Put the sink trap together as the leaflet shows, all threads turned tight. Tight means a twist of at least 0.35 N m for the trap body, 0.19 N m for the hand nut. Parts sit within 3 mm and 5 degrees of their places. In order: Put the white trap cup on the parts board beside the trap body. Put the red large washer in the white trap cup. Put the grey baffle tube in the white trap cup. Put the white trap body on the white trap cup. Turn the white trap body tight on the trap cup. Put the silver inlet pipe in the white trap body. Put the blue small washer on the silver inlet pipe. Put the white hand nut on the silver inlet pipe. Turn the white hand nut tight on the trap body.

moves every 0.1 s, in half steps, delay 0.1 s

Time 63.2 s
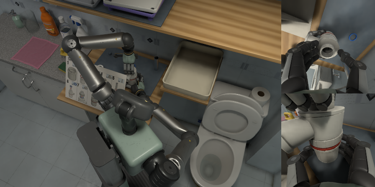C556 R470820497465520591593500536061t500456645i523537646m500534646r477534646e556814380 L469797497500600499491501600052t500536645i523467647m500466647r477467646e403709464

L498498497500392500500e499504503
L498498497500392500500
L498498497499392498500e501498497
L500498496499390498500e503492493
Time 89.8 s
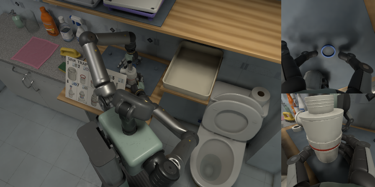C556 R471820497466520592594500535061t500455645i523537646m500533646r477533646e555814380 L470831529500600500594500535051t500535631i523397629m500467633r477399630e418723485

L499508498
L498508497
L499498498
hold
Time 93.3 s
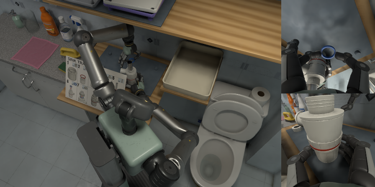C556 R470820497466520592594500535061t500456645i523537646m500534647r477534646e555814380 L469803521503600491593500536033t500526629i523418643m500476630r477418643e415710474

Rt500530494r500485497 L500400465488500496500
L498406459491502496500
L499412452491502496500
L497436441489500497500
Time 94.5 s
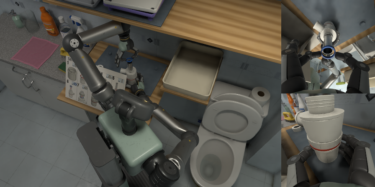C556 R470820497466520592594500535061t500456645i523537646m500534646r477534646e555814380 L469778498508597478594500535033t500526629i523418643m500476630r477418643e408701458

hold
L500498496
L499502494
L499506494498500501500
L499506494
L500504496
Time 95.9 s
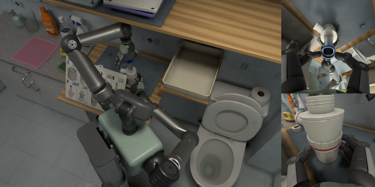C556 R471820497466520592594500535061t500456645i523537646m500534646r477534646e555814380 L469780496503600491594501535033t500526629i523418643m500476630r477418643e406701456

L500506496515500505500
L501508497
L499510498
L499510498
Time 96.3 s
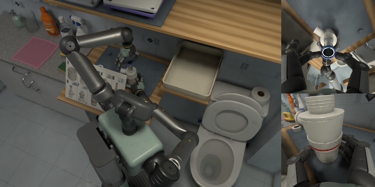C556 R471820497466520592594500535061t500456645i523537646m500534646r477534646e555814380 L469782496500600500594500535033t500526629i523418643m500476630r477418643e405701455

L501508497
L501508497
L499510498
L499510498
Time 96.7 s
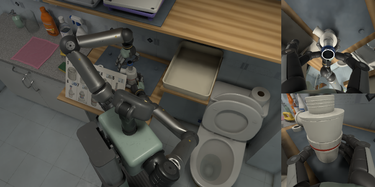C556 R471820497466520592594500535061t500456645i523537646m500534646r477534646e555814380 L469784496500600500594501535033t500526629i523418643m500476630r477418643e405703457

L499510498
L499510498
L500510496
L500508496
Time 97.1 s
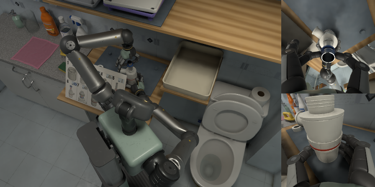C556 R471820497466520592594500535061t500456645i523537646m500534646r477534646e555814380 L469787496500600500593501535033t500526629i523418643m500476630r477418643e404704458

L499508498
L499510498
L499510498
L499508498
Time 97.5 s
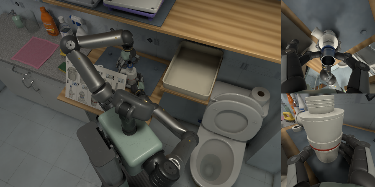C556 R471820497466520592594500535061t500456645i523537646m500534646r477534646e555814380 L469789496500600500594500535033t500526629i523418643m500476630r477418643e404705459

L501510497
L500510496
L498510497
L499508498
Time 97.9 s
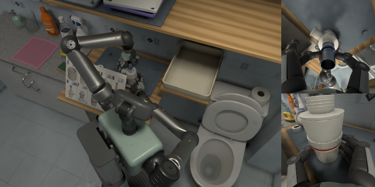C556 R471820497466520592594500535061t500456645i523537646m500534646r477534646e555814380 L469792496500600500594501535033t500526629i523418643m500476630r477418643e403706460

L501508497
L500510496
L500510496
L499508498
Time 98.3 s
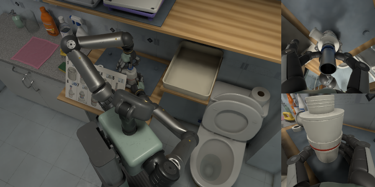C556 R471820497466520592594500535061t500456645i523537646m500534646r477534646e555814380 L469794496500600500594501535033t500526629i523418643m500476630r477418643e403707462

L499510498
L501508497
hold
hold
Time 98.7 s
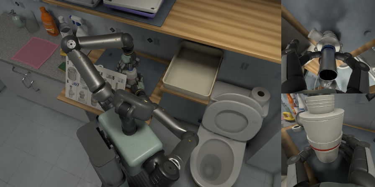C556 R470820497466520592594500535061t500456645i523537646m500534646r477534646e555814380 L469796497500600500594500535033t500526629i523418643m500476630r477418643e403708463

hold
Lt500500502i500501500m500502502
Lt500510511i500503501m500489512r500503501
Lt500533518i500506502m500468517r500506503
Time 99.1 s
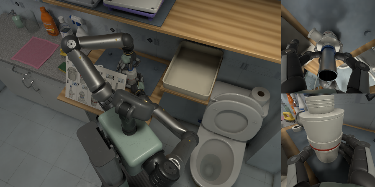C556 R471820497466520592594500535061t500456645i523537646m500534646r477534646e555814380 L469796497500600500594500535033t500526630i523419644m500476632r477418643e403708463

Lt500546514i500506503m500454513r500507503
Lt500537507i500505503m500465506r500506503
hold
Lt500510498i500502501m500492499
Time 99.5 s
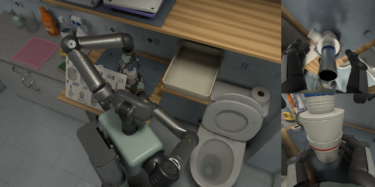C556 R471820497466520592594500535061t500456645i523537646m500534646r477534646e555814380 L469796497500600500594500535118t500568647i523424646m500432648r477425646e403708463

Lt500506498m500495499
Lt500502499i500502500m500498499r500501500
L498488497t500497499i500504499m500504499r500504499
L498472497t500493500i500507500m500508500r500508500
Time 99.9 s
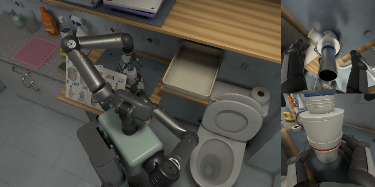C556 R471820497466520592594500535061t500456645i523537646m500534646r477534646e555814380 L469796497500600500594501535126t500574645i523427647m500427647r477427647e403708462

L500450496501496502500t500490500i500509500m500510500r500510500
L501434497501490502500t500490500i500510500m500510500r500510500
L501430497500476500500t500492500i500511500m500511500r500510500
L501438497499460498500t500493499i500510499m500511499r500511499
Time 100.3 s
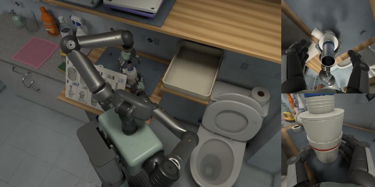C556 R471820497466520592594500535061t500456645i523537646m500534646r477534646e555814380 L469785497499600500591501541106t500563646i523438647m500440647r477439647e405702457

L495452499500444500500t500494499i500510499m500511499r500511499
L488470503500436500500t500494499i500511500m500511500r500511500
L476490507500432500500t500493499i500511500m500506500r500511500e492502495
L464508515500430500500t500492499i500506500m500506500r500506500e488500488
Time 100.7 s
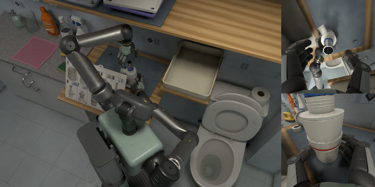C556 R471820497466520592594500535061t500456645i523537646m500534646r477534646e555814380 L467777497499600500566501575086t500556645i523451647m500452646r477451646e405701454

L451522520500430500500t500491500i500505500m500505500r500505500e480510494
L442534524500430500500t500491500i500503500e471524506
L438542526500432500500t500500501m500502500r500503500e474518499
L438542529500432500500t500502500i500501500r500501500e478514495
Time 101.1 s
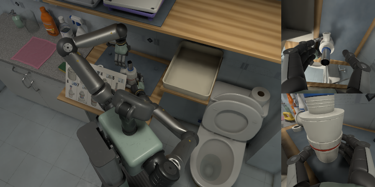C556 R470820497466520592594500535061t500456645i523537646m500534646r477534646e555814380 L457783503500600499519501598073t500548645i523457647m500457646r477457646e399704453

L437540527500430500500t500499500i500501500e477522500
L437544527500428500500t500495500e472530508
L437544527501430502500t500497500i500501500m500501500r500501500
L437542527501432502500t500499500r500500501e479524508
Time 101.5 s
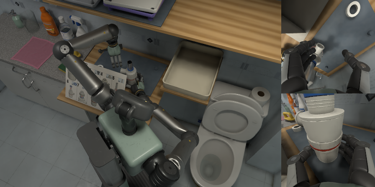C556 R470820497466520592594500535061t500456645i523537646m500534646r477534646e555814380 L443793509500600499467501594072t500547645i523457647m500458646r477458646e393710454

L437542527501432502500t500498500e489510502
L438542526500432500500t500497500i500501500m500501500r500501500e490512503
L437542527500430500500t500500499m500500501r500500499e485524509
L437544527500430500500t500499500m500500501e482532513
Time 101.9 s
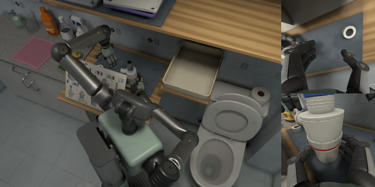C556 R471820497466520592594500535061t500456645i523537646m500534646r477534646e555814380 L430802516500600499425501566069t500545645i523458647m500458646r477458647e390714454

L437544527501430502500t500499500m500499500r500499500
L438544526501432502500
L442542524501442502500
L450542521500456500500
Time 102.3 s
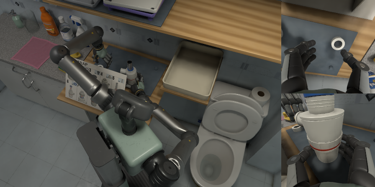C556 R471820497466520592594500535061t500456645i523537646m500534646r477534646e556814380 L416812522500600499402501520069t500544645i523458647m500458647r477457646e386720457

L466538514502474499500
L483532506503488501500
L491520501501496502500
hold
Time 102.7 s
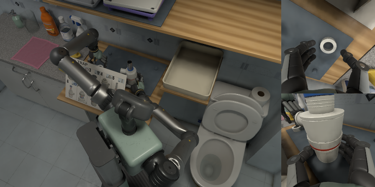C556 R470820497466520592594500535061t500456645i523537646m500534646r477534646e556814380 L410820525500600499400500503069t500544645i523458647m500458647r477457647e385724459

hold
hold
L501500495
L502506492503500501500
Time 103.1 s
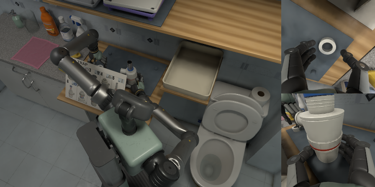C556 R471820497466520592594500535061t500456645i523537646m500534646r477534646e556814380 L410821525500600499400500503069t500544645i523458647m500458647r477457647e385724459

L502516492
L500522496
L501526497
L499524498
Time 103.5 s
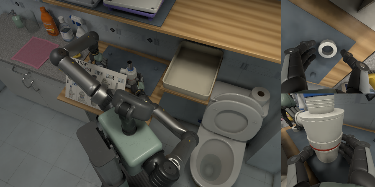C556 R470820497466520592594500535061t500456645i523537646m500534646r477534646e556814380 L410826525500600500400500503069t500544645i523458647m500458647r477457647e384726459

L499512498
hold
L500498496
hold
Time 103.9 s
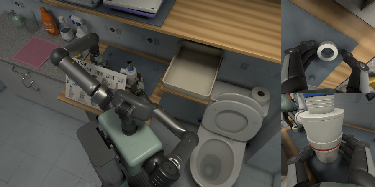C556 R471820497466520592594500535061t500456645i523537646m500534646r477534646e556814380 L410828525500600500400500503069t500544645i523458647m500458647r477457647e383727460

Lt500498500i500502500m500502500r500502500
Lt500495500i500505500m500505500r500505500
Lt500491500i500509500m500509500r500509500
Lt500489500i500511500m500511500r500511500
Lt500488500i500511500m500512500r500512500
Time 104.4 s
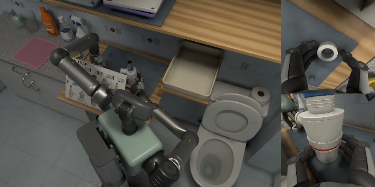C556 R471820497466520592594500535061t500456645i523537646m500534646r477534646e556814380 L410828525500600500400500503058t500539645i523464647m500463647r477463647e383727460

Lt500497500i500502500m500502500r500502500
Lt500494498i500502499m500503499r500502499
Lt500491498i500502499m500505499r500502499
Lt500490498m500507499
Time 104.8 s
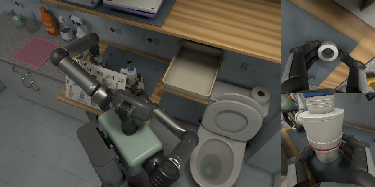C556 R470820497466520592594500535061t500456645i523537646m500534646r477534646e556814380 L410828525500600500400500503050t500533645i523470646m500466647r477469646e383727460

Lt500490498i500505499m500510498r500504499
Lr500504500
Li500504500m500512498
Lt500490498m500513498r500503500
L501496497
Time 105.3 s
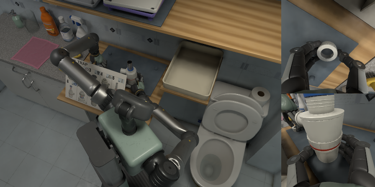C556 R470820497466520592594500535061t500456645i523537646m500534646r477534646e556814380 L410828525500600500400500503048t500531644i523474646m500466647r477473646e383727460

L501484497
L504470495500496500500
L521452488497484499500
L539436479495470499500e517470497
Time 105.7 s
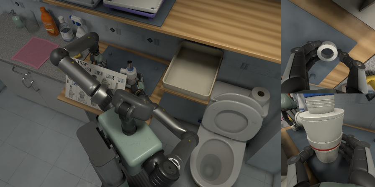C556 R470820497466520592594500535061t500456645i523537646m500534646r477534646e556814380 L411824524500600500400500500048t500532644i523474646m500466647r477474646e384725458

L553426472492458498500e524460497
L563420469492450498500e529456494
L566420467491448496500e530458491
L568420466491446496500e529458487
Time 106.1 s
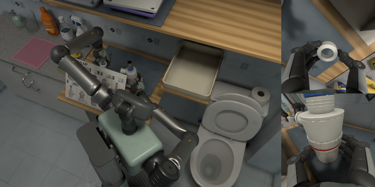C556 R471820497466520592594500535061t500456645i523537646m500534646r477534646e555814380 L423808519502600495405500468048t500532644i523474646m500466647r477474646e389716456

L568418466491444494500e526460484
L567420464491446494500e517472485
L567420464492446491500e509482488
L568420466492446491500e513476478
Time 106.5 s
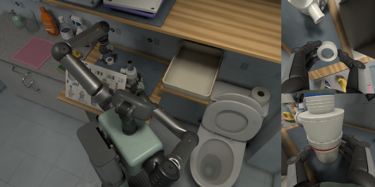C556 R471820497466520592594500535061t500456645i523537646m500534646r477534646e555814380 L438791511508599491425500433048t500532644i523474646m500466647r477474646e393709452

L569424463493446492500e511480479
L572430461495446491500e500494488
L577448460497448490500
L577466460497454490500
